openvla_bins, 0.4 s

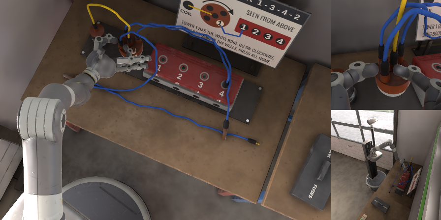R -166 -257 1441, 52 -71 48, 83 56 -7, 26, tips 0 -26 158, 30 125 157, 0 23 160, -30 122 159. Base. Camera 1507, 0 -23 -97

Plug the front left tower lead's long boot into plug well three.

113 142 122 128 124 129 43 128 128 128 128 128 128 128 128 128 128 129 127 128 128 128
